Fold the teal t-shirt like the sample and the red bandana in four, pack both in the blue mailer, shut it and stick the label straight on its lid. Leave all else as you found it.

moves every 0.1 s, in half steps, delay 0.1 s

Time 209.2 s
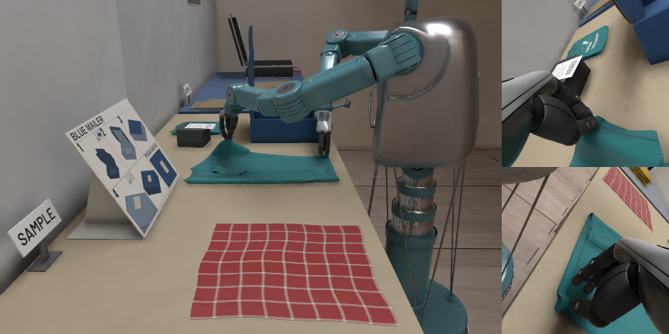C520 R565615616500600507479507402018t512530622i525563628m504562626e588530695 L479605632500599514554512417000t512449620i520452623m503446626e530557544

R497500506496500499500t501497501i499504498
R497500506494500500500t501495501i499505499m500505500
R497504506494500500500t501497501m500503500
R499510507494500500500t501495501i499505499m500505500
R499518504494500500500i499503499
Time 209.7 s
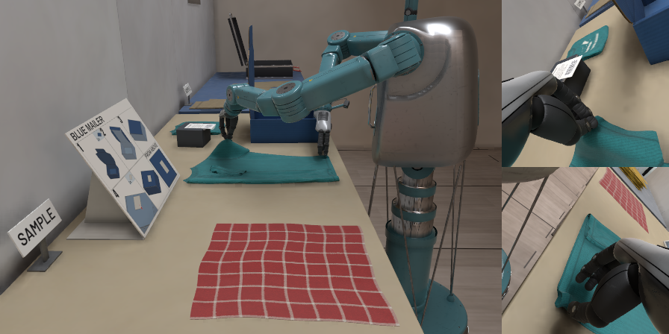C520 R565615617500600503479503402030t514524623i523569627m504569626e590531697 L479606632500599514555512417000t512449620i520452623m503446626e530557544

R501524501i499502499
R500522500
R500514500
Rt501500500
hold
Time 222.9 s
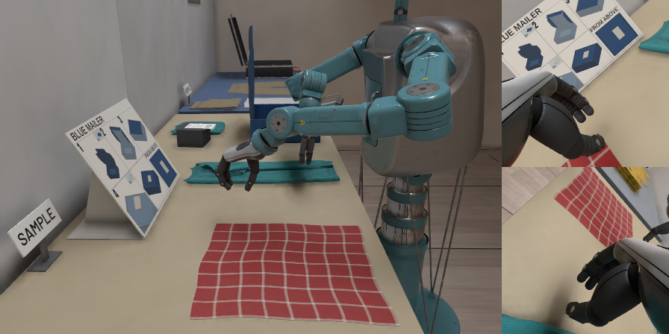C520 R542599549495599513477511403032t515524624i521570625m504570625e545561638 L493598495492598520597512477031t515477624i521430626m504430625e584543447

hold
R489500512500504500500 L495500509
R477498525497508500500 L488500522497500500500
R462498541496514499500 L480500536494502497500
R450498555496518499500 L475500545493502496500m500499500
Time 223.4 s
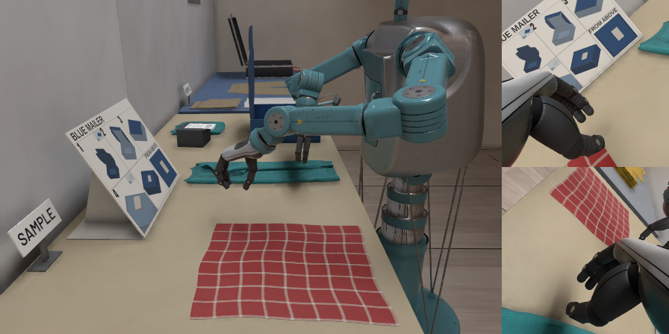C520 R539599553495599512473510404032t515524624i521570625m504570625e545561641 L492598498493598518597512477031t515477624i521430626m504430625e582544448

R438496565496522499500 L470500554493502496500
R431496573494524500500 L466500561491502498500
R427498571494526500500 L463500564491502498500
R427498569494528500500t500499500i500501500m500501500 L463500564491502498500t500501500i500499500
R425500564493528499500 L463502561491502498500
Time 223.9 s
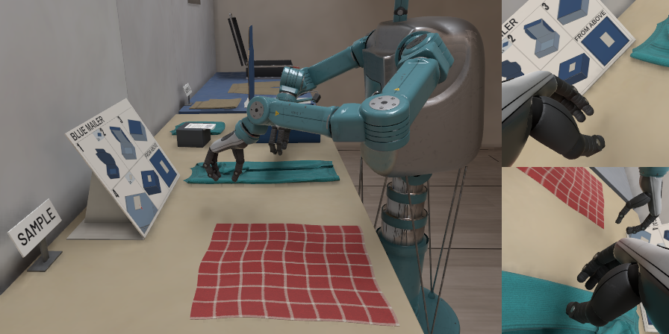C520 R522598570498600508453506412032t515524624i521570625m504570625e548561657 L484598513496599512596507474032t515477624i521430626m504429625e569551457

R426500560493526499500 L466502561490502496500
R426500554494526500500 L466502561489502498500
R426498549494526500500 L465502560490502499500
R426500543494528500500 L465504560491502498500
R425500538494528500500e496490504 L465504560493502496500e453494560
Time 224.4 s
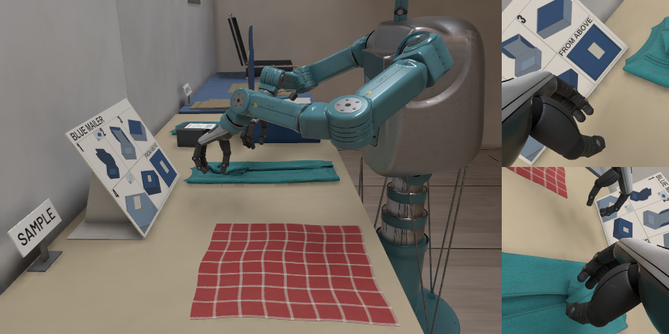C520 R502598585500600502433501426033t515523624i521571625m504571626e551560666 L474599529499600503596502472033t515477624i521429626m504429625e555554471

R425504532497528500500 L466506558496502499500
R425506529500528500500 L466508555
R426512528500528500500 L466514555
R425518526500528503500 L466516555499498501500
R425524526500528503500 L467522554
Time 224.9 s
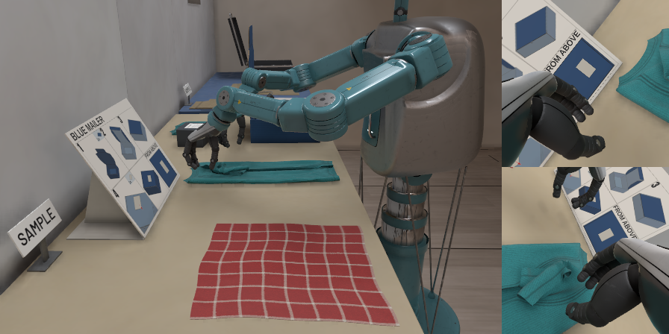C520 R483600593501600500416501445033t515523624i521571625m504571626e548558663 L465602544501600500596499471033t515477624i521429626m504429625e545554488

R425528523501528501500 L467524554
R425530521501528501500 L466528553
R424532515500528503500 L467528551
R433532512500526503500 L471528547
R441530508501522501500 L474524541501498501500
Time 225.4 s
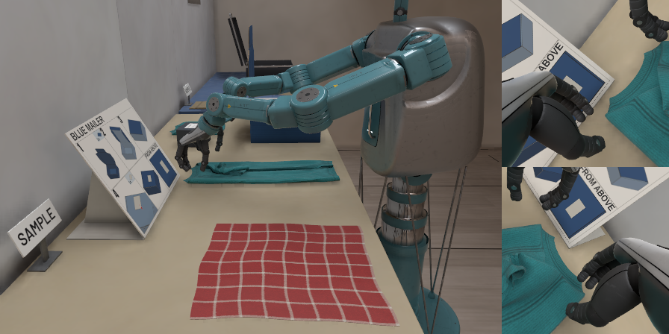C520 R463608599501600500405501468033t515523624i521571625m504571626e544557651 L457608558501600500596499472033t515477624i521429626m504429625e539554507

R455522505501516501500 L480518531
R469516501500512503500 L487512520
R484508499 L493506510
hold
L499500499499500501500
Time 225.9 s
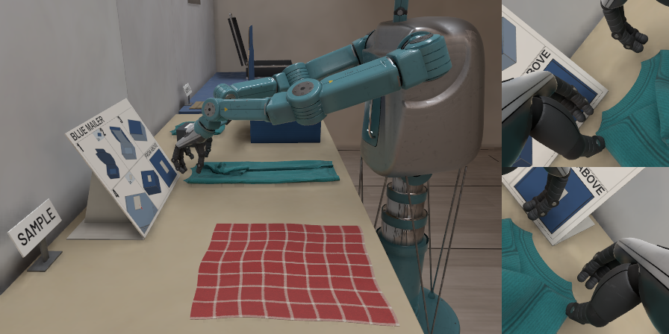C520 R454612600500600500402500479033t515523624i521571625m504571626e542555638 L453612564501600500596500473033t515477624i521429626m504429625e538553521

hold
R500502500t501499500i500501500m500501500 L500502500t501501500i500499500m500499500
R500508500500500497500 L500510503500502497500
R499516501500498494500t500498500 L500518506
R497520500500498494500t500499500 L500520508501502496500t500501500m500499500
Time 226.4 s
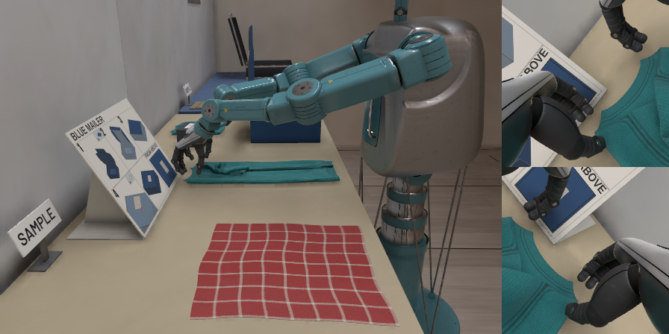C520 R454613600501600500402501479035t515522624i521572625m504572626e542555638 L453614564501600500596499472035t515478624i521428626m504428625e538553522

R499522499500498494500 L502524504500502494500
R500524500 L500524503
R500522500 L503522500e506478562
R500514500501500499500e499490480 L501512499e506482544
hold
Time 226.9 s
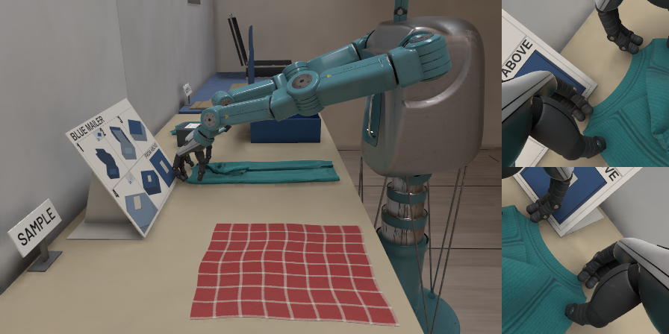C520 R454619600505600500403504478036t515522624i521572625m504572626e541553630 L453619565504600500596496471036t515479624i521428626m504428625e539550534

hold
hold
L501500501
hold
R500502500 L501502499
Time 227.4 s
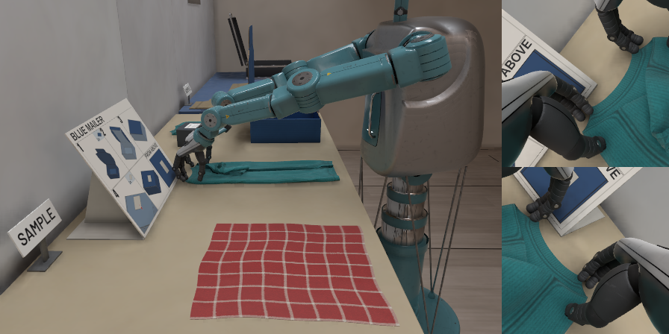C520 R454619600505600500403505478036t515522624i521572625m504572626e541552628 L453619565504600500596496471036t515479624i521428626m504428625e540549537

R500504500 L501506499
R500508500 L503508500
R500508500
R501506499
R500504500
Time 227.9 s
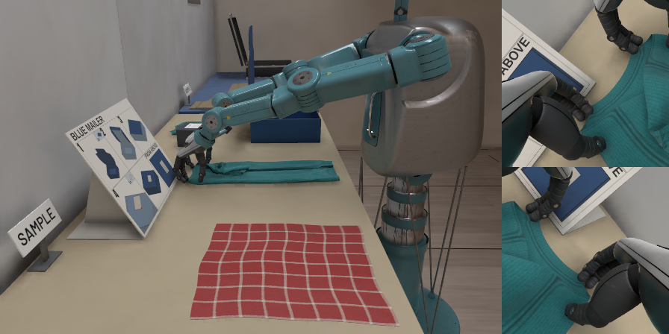C520 R454621600505600500403505478036t515522624i521572625m504572626e541551626 L453620565504600500596497471036t515479624i521428626m504428625e540548538

hold
hold
hold
R501504501t500502500m500499499 L500502500t500498500i500502500m500501500
R504506501t500506499i500497499m500497499 L503504500t500494499i500505499m500502499
R504508501t501513498i499492499m501495499 L504506498t501488498i499509498m500504499
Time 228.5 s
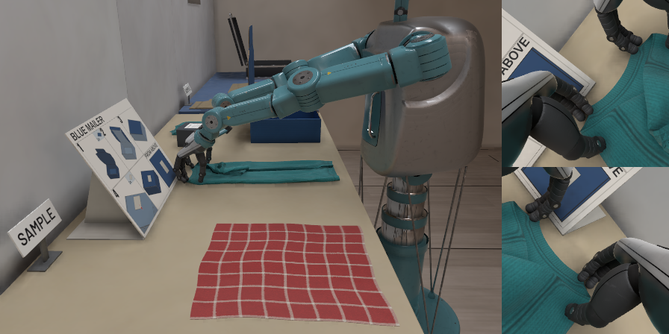C520 R454621600505600500403505478035t515522624i521572625m504572625e541551626 L454620565504600500596496471035t515478624i521428626m504428625e540548539

R506508503t502520495i499488497m501493498 L504508498t501481495i499512497m500507498
R504508501t502525492i499484496m501491497 L501506499499500499500t502477493i499514496m500508498
R506508503t502519494m500492498 L501506499i500511497m500507498
Rt500508498i500494499 Lt501493498i500506499m500505499
Rt500500501i500498500m500498501 Lt500500501i500502500m500502500
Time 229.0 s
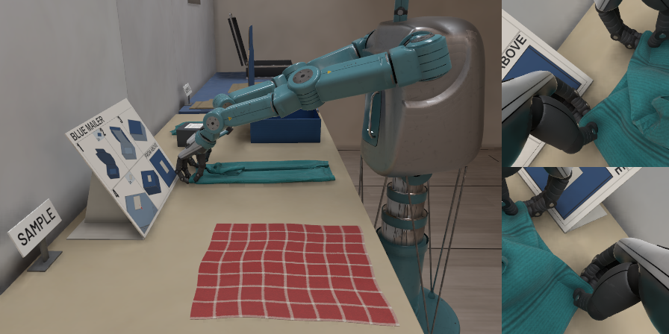C520 R455622600505600500403505478003t517543619i520559622m505562622e542554630 L454621564504600499596496471004t517458619i520442622m504436623e540547541

Rt499497502i500499501m500499501 Lt499504502i500500501m500500501
Rt499495502i500500501 Lt499505502i500499501
Rt499494502i500501501m500499501 Lt499506502m500500501
Rt499494502 Lt499506502i500498501
Rt499494502i501502501m500500501 Lt499506502i500497501m500500501
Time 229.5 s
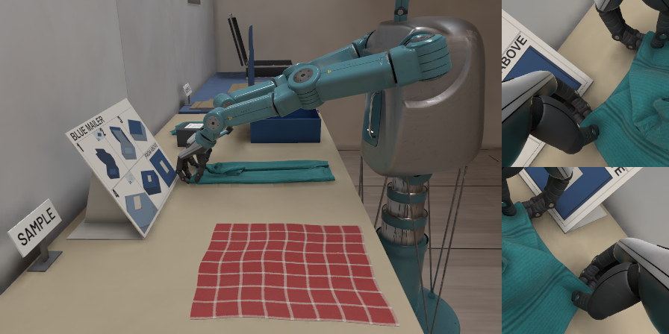C520 R455621600504600500403504478006t516539622i520559623m504561624e542554631 L455621564504600499596496471008t516462622i521442624m504437624e540547541

Ri501503501
Rt499495502 Lt500505502
Ri500503501 Li500497501
Ri500502501 Lt500501501i500499501
R506508503t499496501i500502501 Lt500498500i500501500m500501500
R510508501m500501500 Lt500499500
R509508502t500496501 Lm500502500
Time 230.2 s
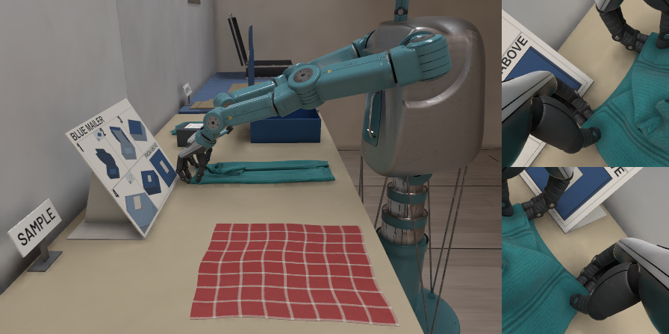C520 R456621600504600500403504478012t515535623i521561625m504562625e542554632 L455621565504600499596496471011t515465623i521440624m504437625e540547541

Rt500496501i500502501 Lt500501501m500501500
Rt500496501 Lt500502501i500499501
Rt500495501
R501510501
Rt500498501i499500500 Lt500499500i500501500m500501500
Rt500506499i500496499m500498499 Lt501495499i500504499m500503499
Rt501512497i500492498m500496499
Rt502515495i500490497m500495498
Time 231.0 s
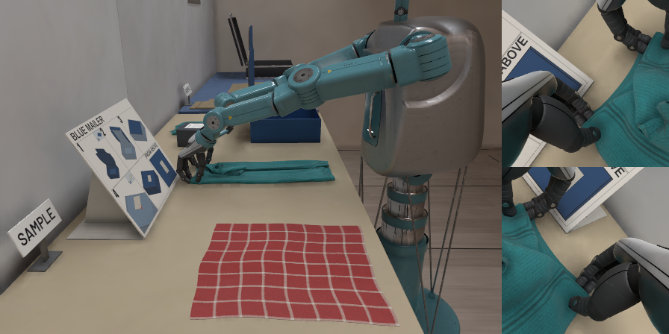C520 R456621600504600500403504478015t515532624i521561625m504562625e542555634 L455621565504600499596496471009t515464624i521441625m504439625e540547541

Rt502517494i499489496m500494498 Lt500494498i500504499m500503499
Rt502516493i499489495m500493497 Lt501488496i500508498m500505499
Rt502519492i499487495 Lt502482493i500511496m501507498
Rt502521490i499486494m500493497 Lt502478490i499514494m501508497
L499506499t502477490i499515493m501507497
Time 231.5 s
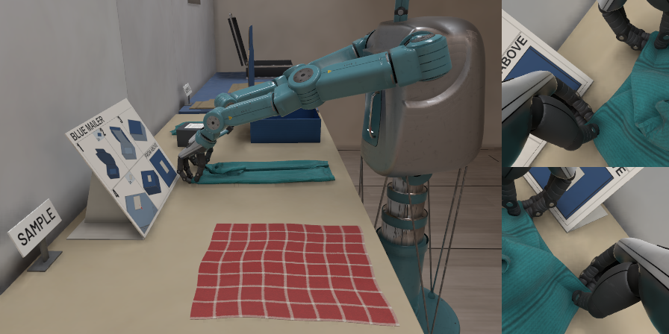C520 R457621600505600500403505478001t516540622i520556624m504557623e542555634 L455621564504600499596496471001t516460622i521445624m504443624e540547541

Rt503522490i500485493 Lt502477489i499516493m500506497
Rm501494498 Lm500506498
Ri500484493m501493498 Lt502476489
hold
Rt502522490 Li497517493m500507497
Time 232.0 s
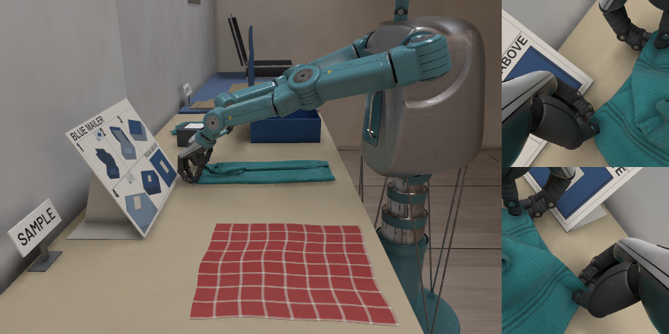C520 R457621600505600500403504478000t516541622i521556624m505556624e542555634 L454621564504600499596496471000t517459623i523445624m504445624e540547541

Ri500483493 Lm500508497
Rm500493497 Lt501476488
Rt503523490 Lt502477489
Lm501506497
hold
Rt502524489i498482492m500492496
Lm500507497
L499504499
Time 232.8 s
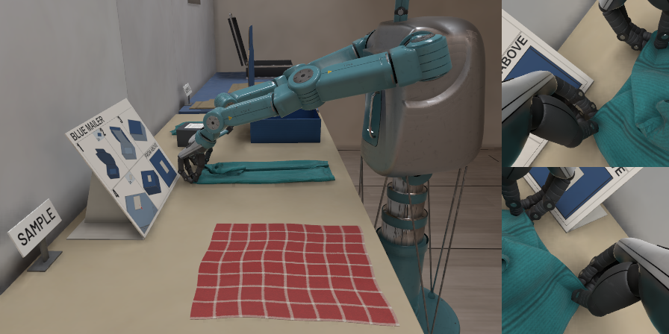C520 R457621600505600500403504478000t516541623i522556625m504556624e542555634 L454621564504600499596496471000t517457622i527448624m505448624e540547541

R497504500 L496500499t502476489
R494500500 L493496499i493516493
R493494502 L493492499e496512469
R494488500 L494490500t502476488e494514462
R499486501 L499488499m500508496e494514456
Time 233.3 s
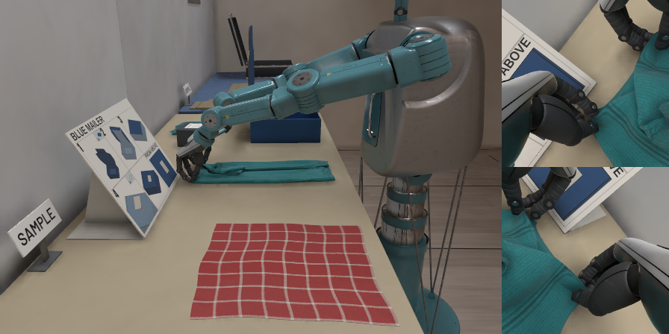C520 R456620600505600500403505478000t516541623i522556625m504555624e542554633 L453620564504600499596496471000t517456623i528449625m504448624e540549537

R504486501m500492497 L503486500
R513482498 L511482499
R523480499 L521478500t502475488i491515493
R528476499t502525488i498481492 L528474499
R533470500499500501500 L535470500501500501500
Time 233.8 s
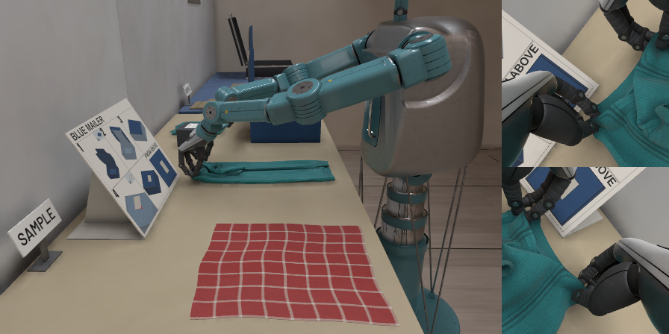C520 R459615600505600500403505478000t516541623i521556625m504554624e542555640 L456615564504600499596496471000t517456623i528449625m503449624e538553522

R533460500500500506500 L538462500502500504500
R536454503500500508500 L543454501503500508500
R543450501501498514500 L545448503503502514500
R548448501499500518500 L550448502501502517500i491516492
R554450500501500520500 L555450502501500520500
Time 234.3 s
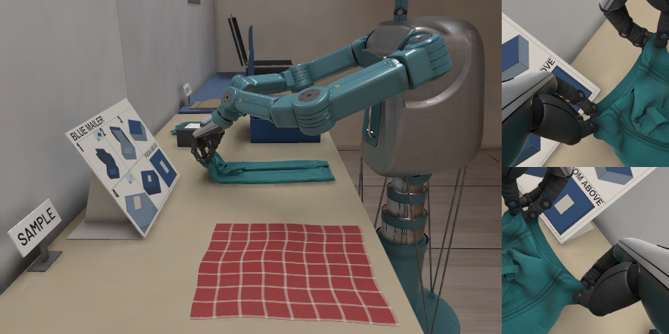C520 R468604600495600501403495477000t514541623i517556625m504554624e545557656 L467603564495600501596505471000t517456623i528449625m503449624e540555503

R554454500501500520500e521500551 L555454502501500523500
R551464500501498520500 L550462502501500520500i494518491
R543472501499500518500 L541472502501500517500i495519491
R533482500499500513500 L531480501501500514500
R521488498500500508500m501492496 L521488500500502508500
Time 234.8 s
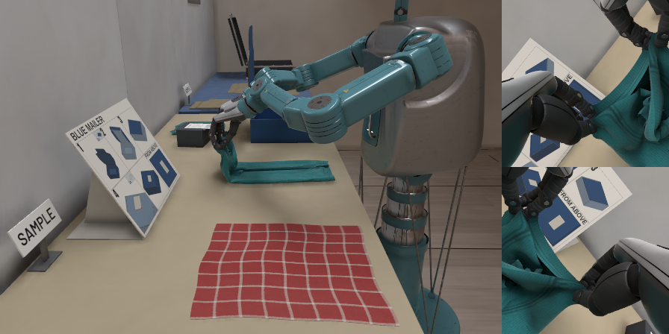C520 R480593600477597500405478478000t514541623i516557625m504554624e551558668 L479593564477597501593522471000t514455623i523447625m503449624e544557491

L511496499
R503500500
hold
hold
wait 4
R504492501500500503500 L504492501500498503500
